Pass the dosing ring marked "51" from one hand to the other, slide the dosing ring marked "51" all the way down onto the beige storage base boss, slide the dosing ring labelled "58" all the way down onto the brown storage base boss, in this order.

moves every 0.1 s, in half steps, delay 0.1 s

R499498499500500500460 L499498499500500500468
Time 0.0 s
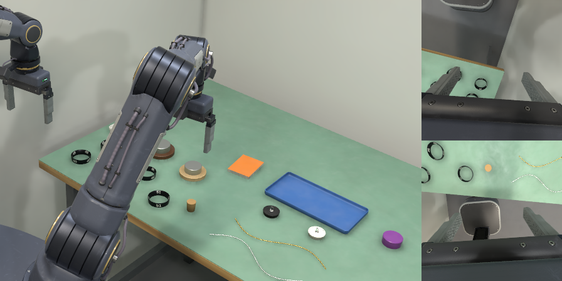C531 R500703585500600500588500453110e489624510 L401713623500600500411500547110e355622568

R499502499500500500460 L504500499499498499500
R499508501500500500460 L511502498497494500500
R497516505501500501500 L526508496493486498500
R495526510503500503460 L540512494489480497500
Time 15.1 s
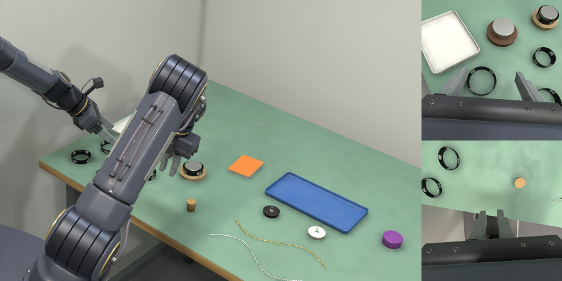C531 R491735601485599508587517454018e495636529 L447752667566573520529500404085e375657607

L476528506500498500500
L493522501
L499510499
hold
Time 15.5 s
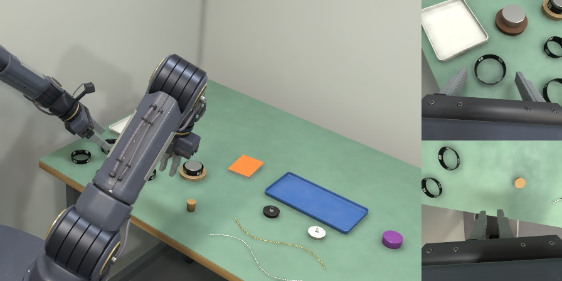C531 R491735601485599508587517454018e495636529 L444757668565573520530500405085e373660609

hold
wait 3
L503498497
hold
hold
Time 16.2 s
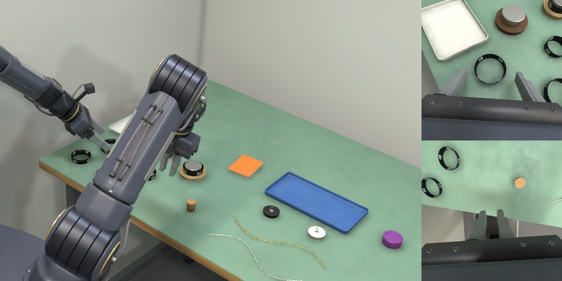C531 R491735601485599508587517454018e495636529 L444757668565573520530500405085e373660609

hold
L503502500
L508508503
L515518508
L519522510
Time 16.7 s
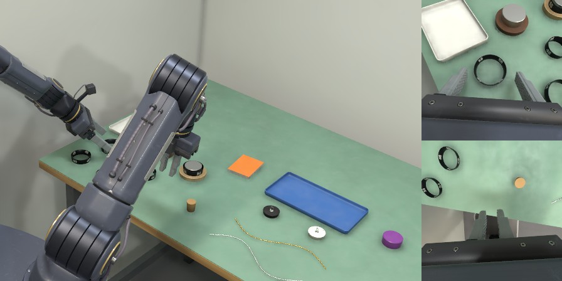C531 R491735601485599508587517454018e495636529 L445758669565573520530500405085e374663610

L517520507
L513512502
L506506500
hold
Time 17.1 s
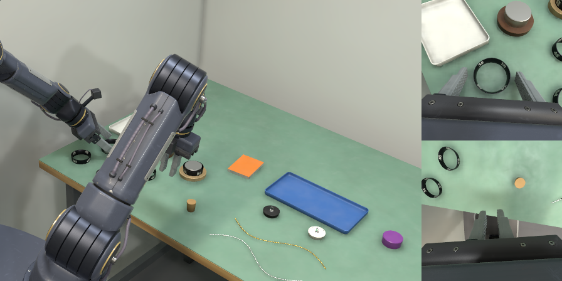C531 R491735601485599508587517454018e495636529 L448762671565573520530499405085e377666612

hold
L500498497500500500469
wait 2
L499498499
hold
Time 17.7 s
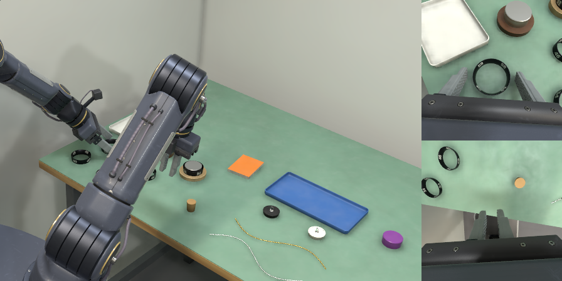C531 R491735601485599508587517454018e495636529 L449762671565573520530499405072e377666612

hold
hold
hold
L500488497
L500476497
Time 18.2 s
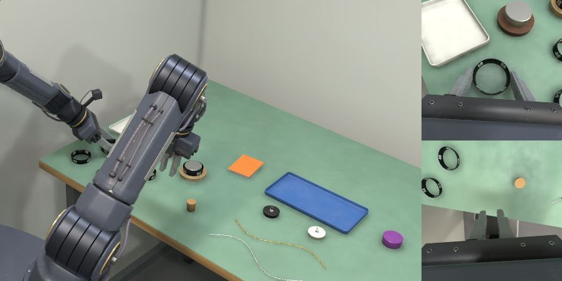C531 R491735601485599508587517454018e495636529 L448762671565573520530499405065e377666611

L501460499
L507448499
L523446498
L543450497
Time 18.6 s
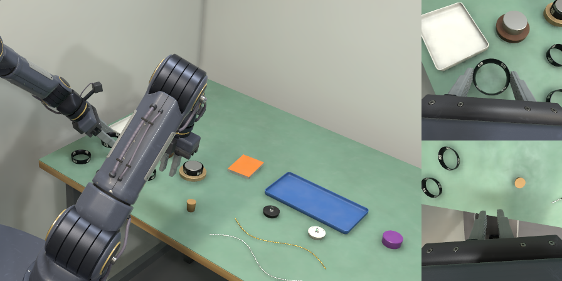C531 R491735601485599508587517454018e495636529 L450754671565573520530500405065e379660608

L565462495
L582476496
L595486495
L597490494
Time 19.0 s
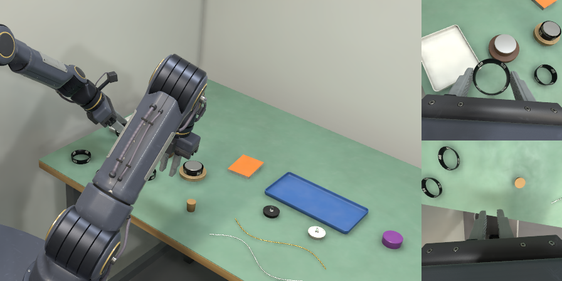C531 R491735601485599508587517454018e495636529 L462748670565573520530499404065e387659606

L591494494
L575502494
L555510496
L531516499
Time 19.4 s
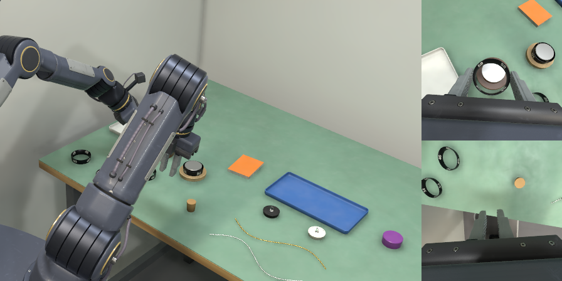C531 R491735601485599508587517454018e495636529 L482747669565573520530499404065e403666603

L513514499
L503512497
hold
hold
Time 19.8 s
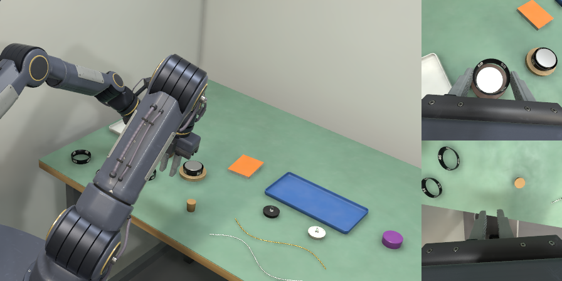C531 R491735601485599508587517454018e495636529 L485751669565573520530500405065e405668603

hold
L499498499
hold
hold
L497498500
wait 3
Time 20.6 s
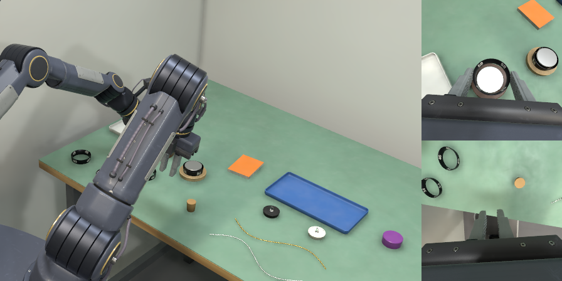C531 R491735601485599508587517454018e495636529 L485751670565573520530500405065e405668604

L499508499
L500518500
L500522500
L499520499
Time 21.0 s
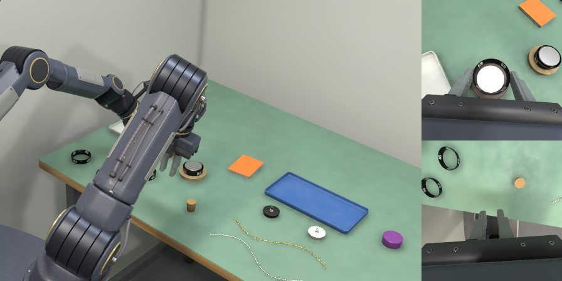C531 R491735601485599508587517454018e495636529 L485754670565573520530499404065e405671604

L497520500
L499520499
L499518499
L500514497
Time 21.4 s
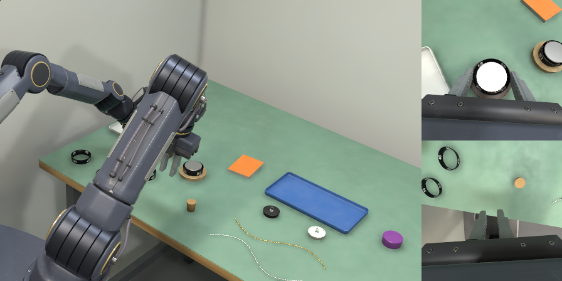C531 R491735601485599508587517454018e495636529 L485758670565573520530500405065e405674605

L499508499
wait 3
L497500497500500500512
L497498497500500500516
hold
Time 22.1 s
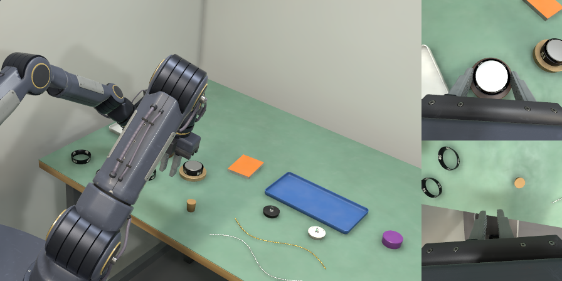C531 R491735601485599508587517454018e495636529 L485759670565573520530499405065e405674606

hold
hold
L499494499
L499486499
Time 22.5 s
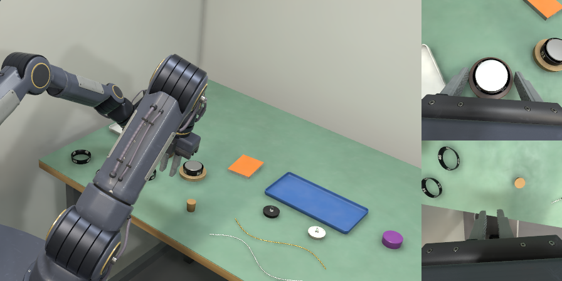C531 R491735601485599508587517454018e495636529 L484759670565573520530499405081e405674606

L499474499
L497450494
L496430490
L492418483
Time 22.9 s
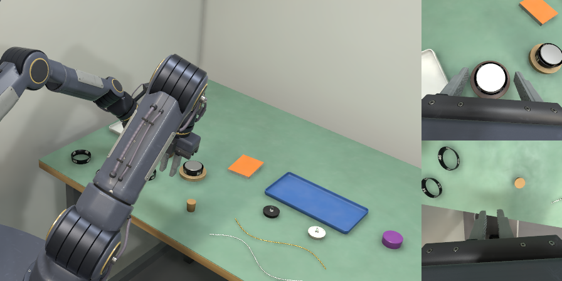C531 R491735601485599508587517454018e495636529 L484752669565573520530499405081e405671605

L488422481
L491436481
L492460485
L495482491
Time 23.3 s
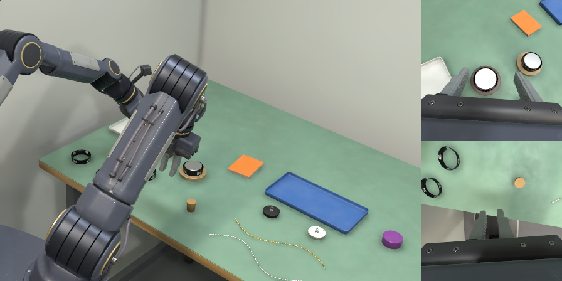C531 R491735601485599508587517454018e495636529 L483737666565573520530499405081e402657599

L496492496
hold
hold
hold
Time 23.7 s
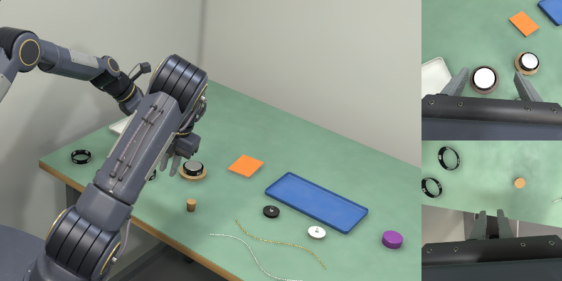C531 R491735601485599508587517454018e495636529 L482737665565573520530499405081e401656599

hold
hold
hold
hold
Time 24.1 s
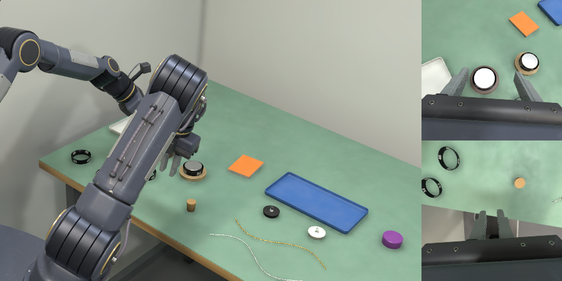C531 R491735601485599508587517454018e495636529 L482737665565573520530499405081e401656599

hold
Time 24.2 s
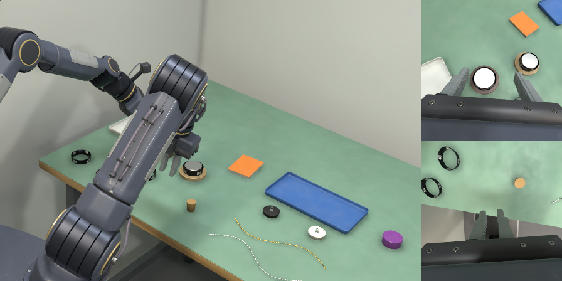C531 R491735601485599508587517454018e495636529 L482737665565573520530499405081e401656599

hold
hold
hold
hold
hold
hold
hold
hold
hold
hold
hold
hold
hold
hold
hold
L499498499
done
